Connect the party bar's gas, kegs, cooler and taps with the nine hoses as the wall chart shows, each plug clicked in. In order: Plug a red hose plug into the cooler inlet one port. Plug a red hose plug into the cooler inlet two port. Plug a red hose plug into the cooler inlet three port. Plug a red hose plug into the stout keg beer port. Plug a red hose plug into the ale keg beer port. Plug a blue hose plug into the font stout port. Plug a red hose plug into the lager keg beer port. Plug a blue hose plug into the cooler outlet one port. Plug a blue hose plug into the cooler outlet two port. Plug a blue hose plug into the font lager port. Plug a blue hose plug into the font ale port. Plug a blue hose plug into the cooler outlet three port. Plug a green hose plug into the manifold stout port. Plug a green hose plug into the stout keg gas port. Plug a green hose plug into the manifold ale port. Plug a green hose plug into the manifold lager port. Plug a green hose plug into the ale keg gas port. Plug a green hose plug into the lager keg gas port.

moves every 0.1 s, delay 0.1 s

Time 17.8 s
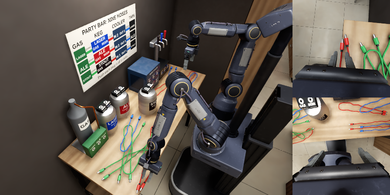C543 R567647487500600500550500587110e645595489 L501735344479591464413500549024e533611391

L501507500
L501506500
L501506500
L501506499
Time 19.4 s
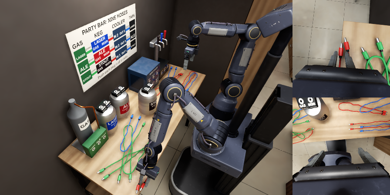C543 R567647487500600500550500587110e645595489 L497740339479591464413500549024e527616387

hold
L501500499499500500476
hold
hold
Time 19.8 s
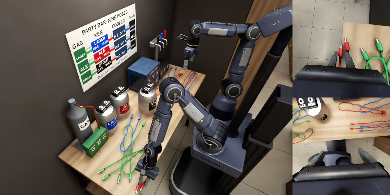C543 R567647487500600500550500587110e645595489 L497740339479591463413500549024e527616388

hold
hold
hold
R506498506502501502500 L501490500
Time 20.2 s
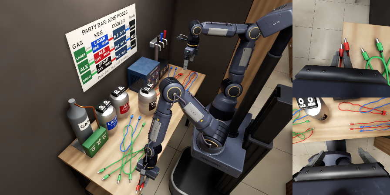C543 R567647487500600500550500587110e645595489 L497740339479591463413500549014e527616388

R513497514506503504500 L501479500
R524497523510504505500 L501468503e532469468
R532499530512504506500 L499462507e540467464
R538501534512505507500 L497456516501500501500e545470468
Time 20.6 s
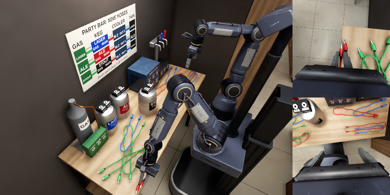C543 R576647496494599513555493583110e657597487 L496728340479591463413500549014e539604377

R541502534509507507500 L496455526e545475475
R543503533505508506500 L496455535502500501500
R542505530500508506500 L497459538502499501500
R539505527497508505500 L499461540
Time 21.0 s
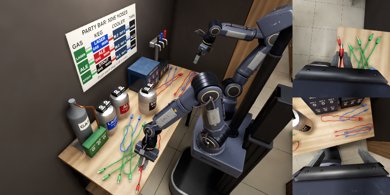C543 R591648508487597522563491577110e673601482 L495711352478591465413498549014e554597369

R535505524496507504500 L501463542502500501500
R526502517497506503500 L503466543502500501500
R518500511499505503500 L505467546502500501500
R509499505 L507469547502500501500
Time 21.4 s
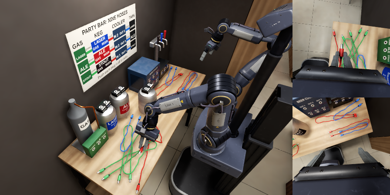C543 R605650518482597518571500570110e685607474 L496694372476592468413495549014e565594362

L510472547502500501500
L512474548502500501500
L514477549502500501500
L516480548502499500500
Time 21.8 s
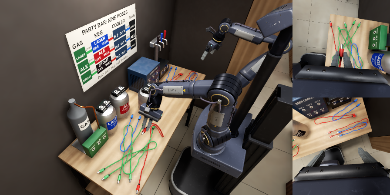C543 R605650518482597519571500570110e685607474 L500684390475592470413492549014e567594362

L518482550502499500500
L520486550502500501500
L521489550
L523492551501504500500
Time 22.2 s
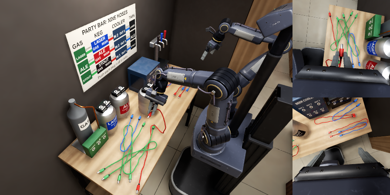C543 R605650518482597519571500570110e685607474 L508677412474592472413490548014e567593370

L524496550501508500500
L524501549501512500500
L524504549500515500500
L524508549500516500500
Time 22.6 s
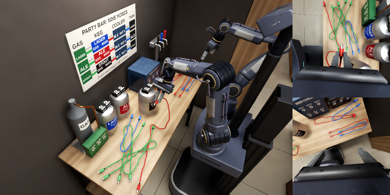C543 R605650518482597519571500570110e685607474 L519676436470592476422490562014e568593385

L524512549500518500500
L522516546500519500500
L520519544500519500500
L519521542499519500500
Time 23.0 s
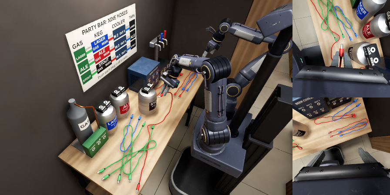C543 R605650518482597519571500570110e685607474 L528682455465592483439491578014e569594395

L517522540499519500500
L514524537499520500500
L511525535499520500500
L509527533498519501500
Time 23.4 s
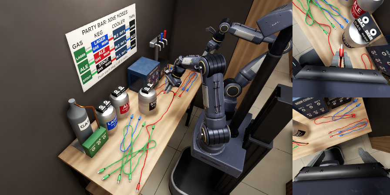C543 R605650519482597519571500570110e685607474 L534692472461592492464493593014e570599408

L507528533498519501500
L505529533499519501500
L502528530499519501500
L500529530499519501500
